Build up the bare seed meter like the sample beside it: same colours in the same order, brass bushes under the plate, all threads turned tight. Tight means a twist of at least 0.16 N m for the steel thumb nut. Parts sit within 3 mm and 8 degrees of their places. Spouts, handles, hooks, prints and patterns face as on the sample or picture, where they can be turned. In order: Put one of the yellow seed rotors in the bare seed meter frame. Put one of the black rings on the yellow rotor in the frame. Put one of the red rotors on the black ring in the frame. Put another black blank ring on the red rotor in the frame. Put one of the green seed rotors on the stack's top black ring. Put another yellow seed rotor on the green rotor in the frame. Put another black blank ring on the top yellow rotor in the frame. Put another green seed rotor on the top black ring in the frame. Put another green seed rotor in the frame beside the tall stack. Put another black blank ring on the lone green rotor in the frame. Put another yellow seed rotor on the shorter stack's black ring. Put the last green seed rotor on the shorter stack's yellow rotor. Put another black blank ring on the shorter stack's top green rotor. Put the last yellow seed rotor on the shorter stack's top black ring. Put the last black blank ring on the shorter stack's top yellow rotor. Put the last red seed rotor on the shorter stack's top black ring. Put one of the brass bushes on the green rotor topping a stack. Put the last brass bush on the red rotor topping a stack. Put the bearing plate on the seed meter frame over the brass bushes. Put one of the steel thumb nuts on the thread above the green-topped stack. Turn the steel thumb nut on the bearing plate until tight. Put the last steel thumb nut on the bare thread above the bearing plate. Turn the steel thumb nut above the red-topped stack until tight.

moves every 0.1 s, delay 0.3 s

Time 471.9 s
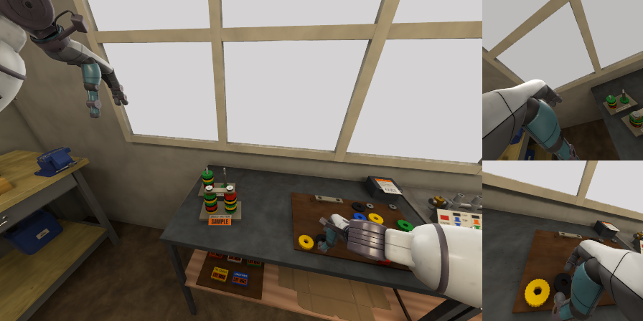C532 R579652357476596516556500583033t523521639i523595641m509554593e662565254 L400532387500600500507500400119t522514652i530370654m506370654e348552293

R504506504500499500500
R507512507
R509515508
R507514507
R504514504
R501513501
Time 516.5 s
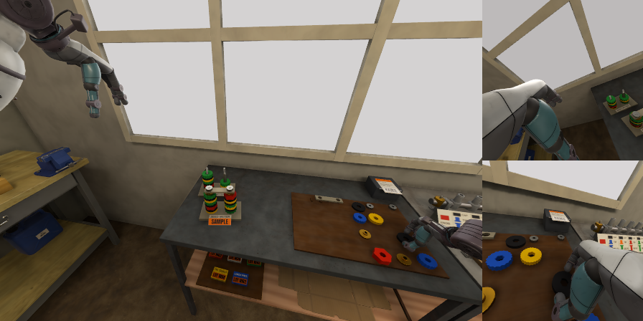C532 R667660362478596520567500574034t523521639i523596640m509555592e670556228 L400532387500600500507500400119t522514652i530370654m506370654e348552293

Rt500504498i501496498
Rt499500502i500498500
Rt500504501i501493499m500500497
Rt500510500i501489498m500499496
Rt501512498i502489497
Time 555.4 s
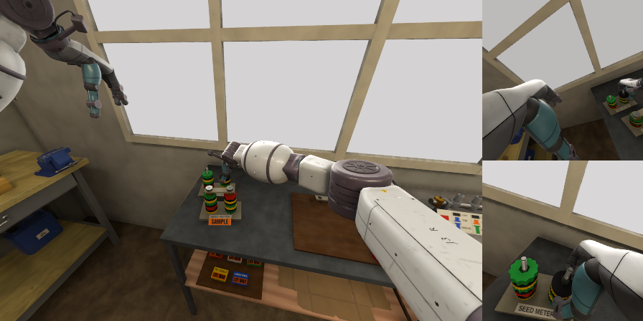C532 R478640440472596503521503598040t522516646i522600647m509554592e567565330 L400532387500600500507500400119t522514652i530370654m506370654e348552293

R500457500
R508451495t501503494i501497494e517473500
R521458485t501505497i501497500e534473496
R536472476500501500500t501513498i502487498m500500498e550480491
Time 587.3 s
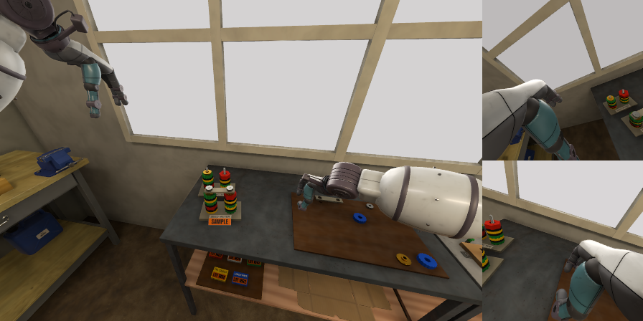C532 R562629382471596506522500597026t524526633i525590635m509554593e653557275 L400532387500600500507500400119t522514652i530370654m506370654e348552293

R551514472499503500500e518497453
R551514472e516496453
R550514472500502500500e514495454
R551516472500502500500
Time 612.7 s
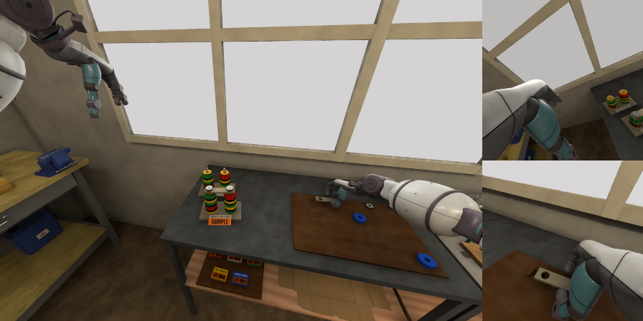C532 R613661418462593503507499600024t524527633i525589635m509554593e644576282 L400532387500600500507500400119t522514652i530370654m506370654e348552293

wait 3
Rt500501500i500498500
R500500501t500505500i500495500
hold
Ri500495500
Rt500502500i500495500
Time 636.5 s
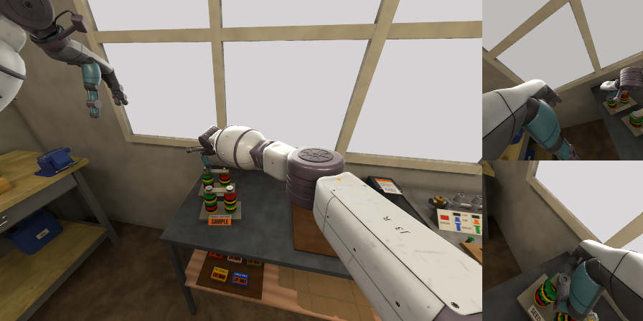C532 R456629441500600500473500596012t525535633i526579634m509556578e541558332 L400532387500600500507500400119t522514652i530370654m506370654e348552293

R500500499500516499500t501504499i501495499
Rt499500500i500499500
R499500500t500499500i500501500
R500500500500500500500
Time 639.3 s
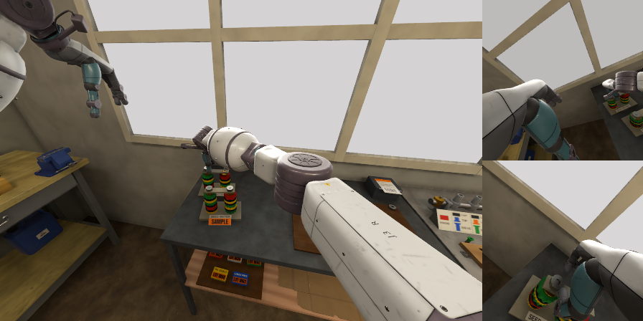C532 R459629444500600499504501600019t521530634i526586635m509554593e535561331 L400532387500600500507500400119t522514652i530370654m506370654e348552293

R486501503t504503498
R494501487
R502500476t500502499
R510499485t499500500
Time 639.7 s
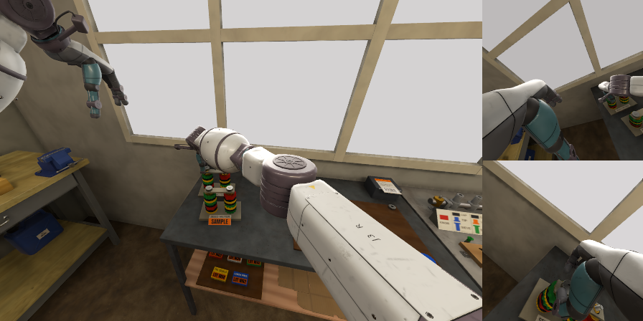C532 R452629445500600499504501600020t525529634i526586635m509554593e526561329 L400532387500600500507500400119t522514652i530370654m506370654e348552294

R514498499t498499501
R516500504e513496502
R517500500i499497499
R516500494
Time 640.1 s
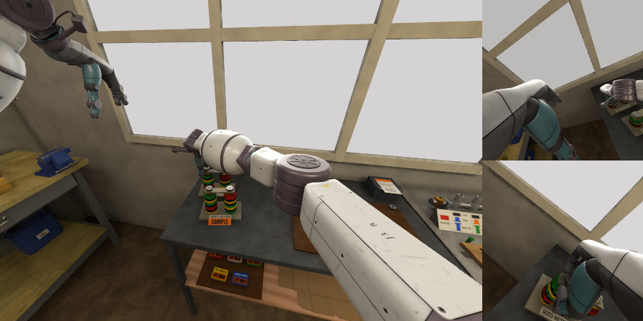C532 R452629438500600500504500600018t526532632i526587635m509554593e534562330 L400532387500600500507500400119t522514652i530370654m506370654e348552293

R514500491
R509499492i500496500
Ri500496499
R498500499500500500500i500497499
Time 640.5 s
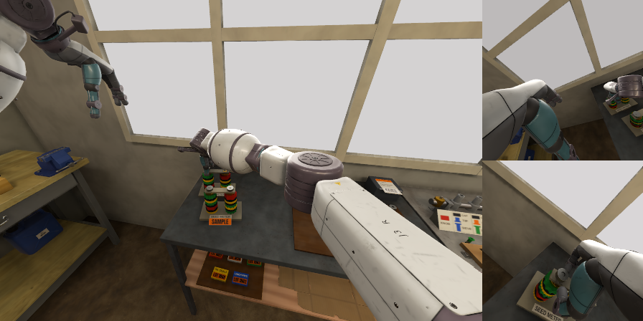C532 R458629438500600500504500600020t524531633i525588635m509554593e541561331 L400533387500600500507500400119t522514652i530370654m506370654e349552293

hold
hold
R499500511
R499500527
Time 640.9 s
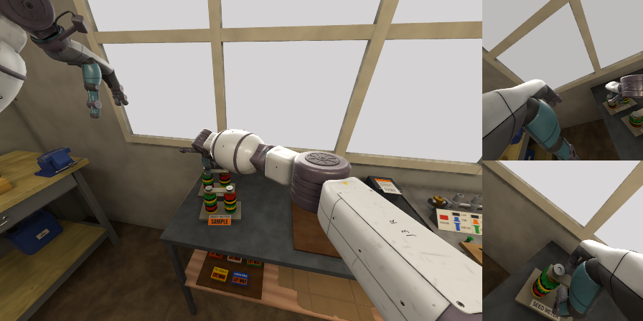C532 R460629437500600500504500600018t524531633i525585635m509554593e544561332 L400532387500600500507500400119t522514652i530370654m506370654e348552293

R495500524
R489500508i500501501
R485500497i500502501
R482500497
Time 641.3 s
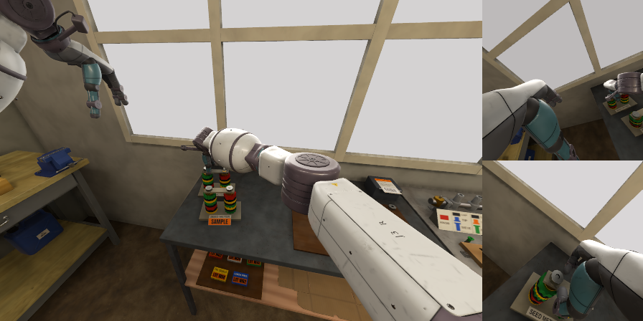C532 R460629442500600500504500600018t524531633i526584635m509554593e538561331 L400532387500600500507500400119t522514652i530370654m506370654e348552293

R481501504t505502499
R481501509
R487501501t504503498
R495501484e522497505
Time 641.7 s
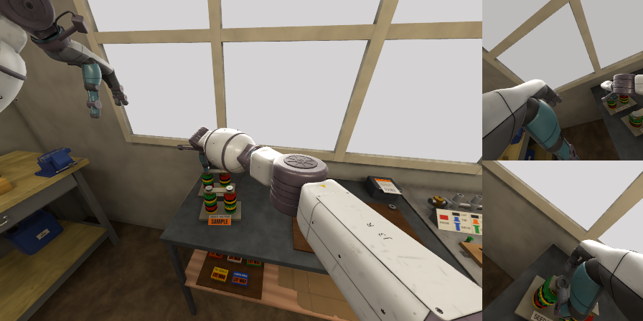C532 R455629443499600500504500600020t522529634i526585635m509554593e531562331 L400532387500600500507500400119t522514652i530370654m506370654e348552294

R504500477t500501500e539497508
R512498488t498500501e527497505
R515498500
R516501503t498499500
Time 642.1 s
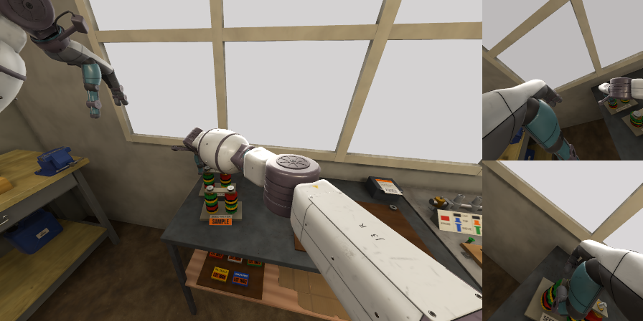C532 R451629440500600500504500600018t526531633i526586635m509554593e529561329 L400533387500600500507500400119t522514652i530370654m506370654e349552293

R516502499i499497499
R516501494
R515500499i500496499
R509499516i500496498
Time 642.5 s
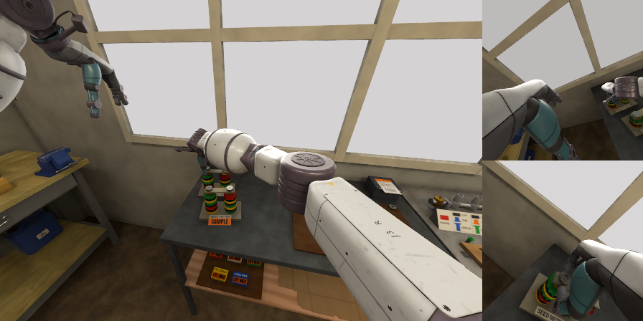C532 R456629439500600500504500600019t524531633i526588636m509554593e537561331 L400532387500600500507500400119t522514652i530370654m506370654e348552293

R500499524
R490500513i500501500
R484502499
R482501496t503501500
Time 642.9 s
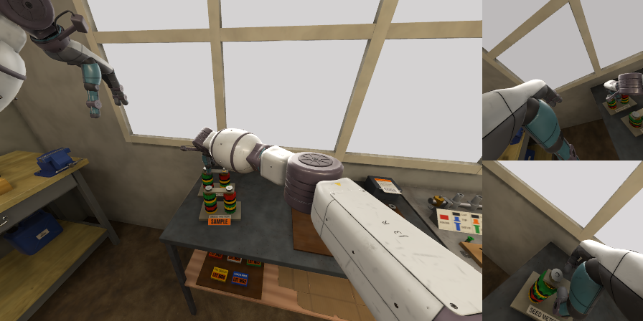C532 R460628442500600500504500600018t524530633i525584635m509554593e539561331 L400532387500600500507500400119t522514652i530370654m506370654e347552294

R481501501t505501500
R482501508t505502499
R485501505t504502499
R492502489t502504498e510496502
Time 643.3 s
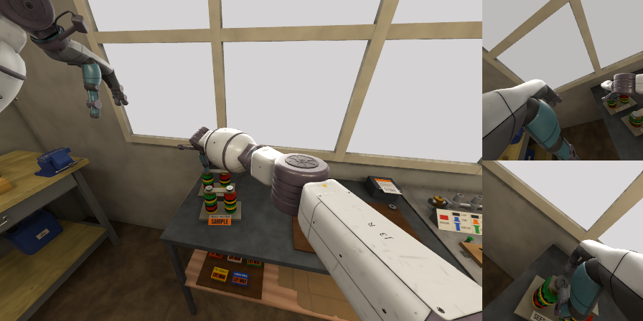C532 R455628443500600500504500600020t521530634i525586635m509554593e532562331 L400532387500600500507500400119t522514652i530370654m506370654e348552294

R500501477e536496507
R509499484t499500500
R514499497
R516500503t498499501
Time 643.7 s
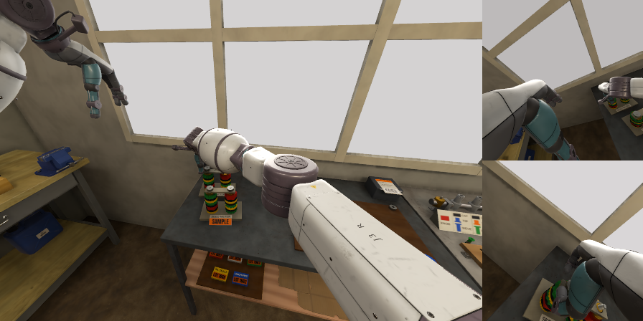C532 R451629441500600500504500600018t526531633i525586635m509554593e528561329 L400533387500600500507500400119t522514652i530370654m506370654e349552293

R517501501i500497499
R517501495i500497499
R515500495i500496499
R510500510
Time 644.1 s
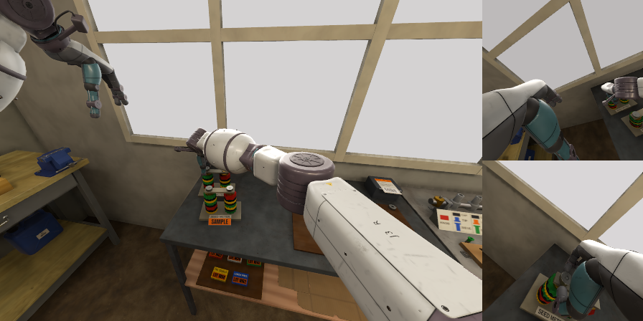C532 R456629439500600500504500600019t525531633i525588636m509554593e536561331 L400532387500600500507500400119t522514652i530370654m506370654e348552293

R503499524
R493500518
R486501502i500501501
R482501495
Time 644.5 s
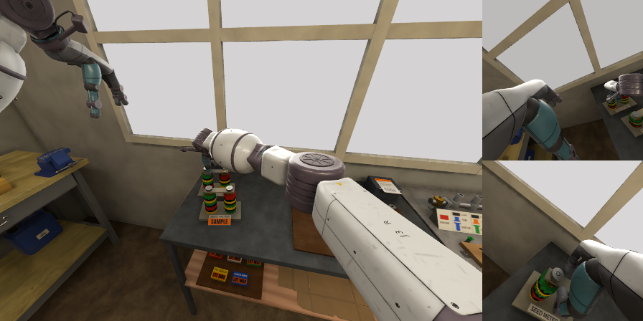C532 R460629440500600500504500600018t524531634i525585635m509554593e541561331 L400532387500600500507500400119t522514652i530370654m506370654e348552293

R481501499t505501500
R482501507t505501499i500501500
R483501508
R490502495t503504498e500496501
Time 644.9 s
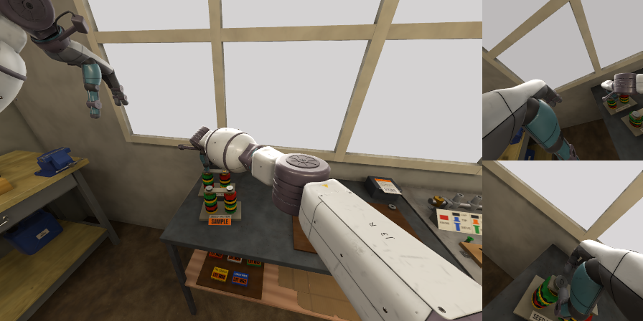C532 R456628443500600500504500600019t521530634i525585635m509554593e533562331 L400532387500600500507500400119t522514652i530370654m506370654e348552294

R497502478
R508500480t499501500
R513498493t498499500
R515498502
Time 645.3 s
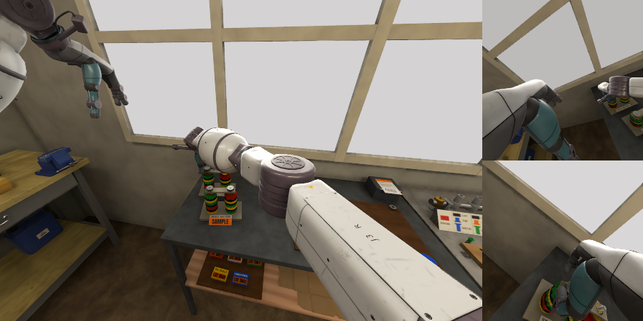C532 R451629442500600500504500600018t526531633i525586635m509554593e526561329 L400533387500600500507500400119t522514652i530370654m506370654e349552293

R516501502
R516502497i500497499
R516502491
R512501491i500496499
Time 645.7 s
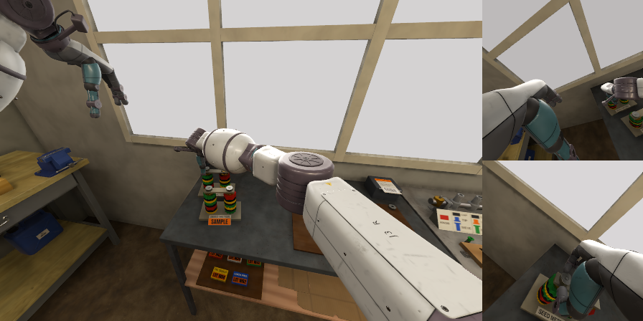C532 R455628439500600500504500600019t524531633i526588636m509554593e535561331 L400532387500600500507500400119t522514652i530370654m506370654e348552294

hold
hold
R498500499
Ri500498499
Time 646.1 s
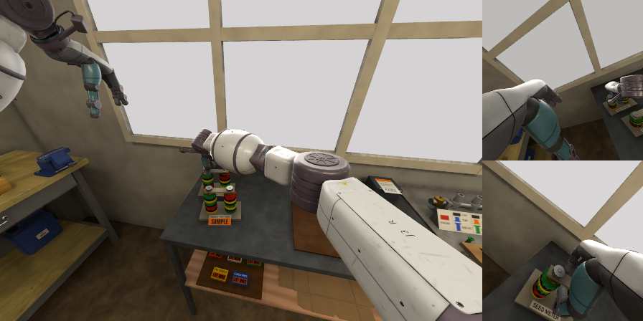C532 R460629437500600500504500600019t524531633i525586635m509554593e544561331 L400532387500600500507500400119t522514652i530370654m506370654e348552293

R499500501500497500500
R499500505500490500500
R499500508500484500500e503499500
R498499510500481500500
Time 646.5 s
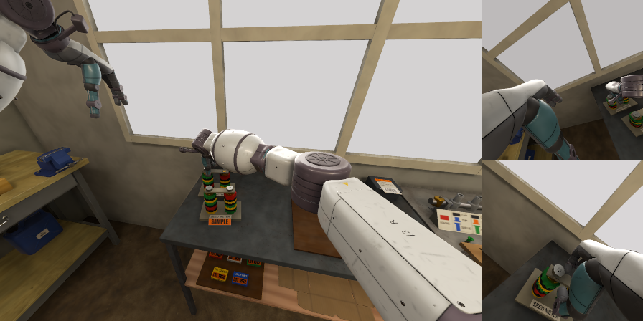C532 R461629437500600500504500600019t524531633i525585635m509554593e545561331 L400532387500600500507500400119t522514652i530370654m506370654e348552293

R496498509500481500500
R494500506500481500500
R492499504500481500500i500501500
R491497503500482501500
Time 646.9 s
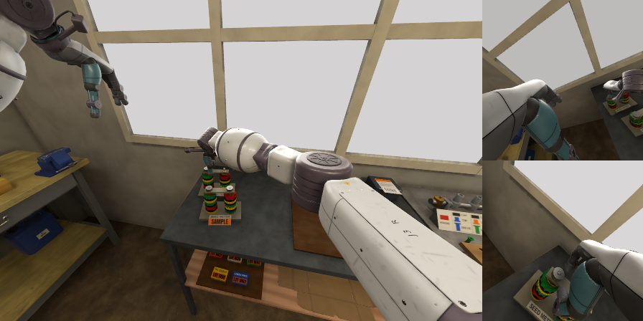C532 R460628440500600500483500599018t524531633i526584634m509554593e545561332 L400532387500600500507500400119t522514652i530370654m506370654e348552293

R492497502500484501500i500502501
Ri500501501
R499500500501497500500
hold
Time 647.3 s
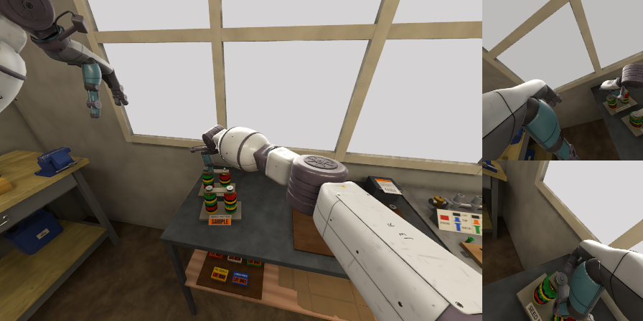C532 R457628442500600500458500591018t524531633i526585635m509554593e543563331 L400532387500600500507500400119t522514652i530370654m506370654e348552293

R500500500500500500500
hold
hold
Ri500499500
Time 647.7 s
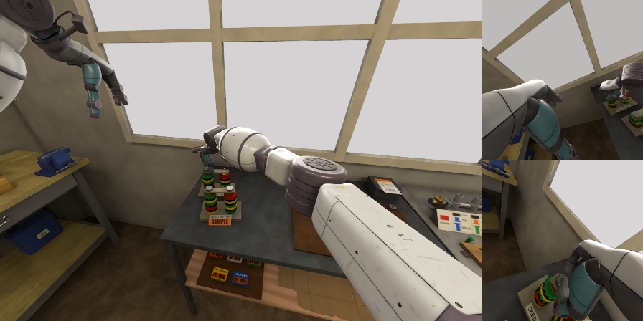C532 R456628442500600500453500589019t524531633i525586635m509554593e542564331 L400532387500600500507500400119t522514652i530370654m506370654e348552293

Rt500504500i500495500
Rt500505500
Ri501495500
Ri501495500
Ri501495500
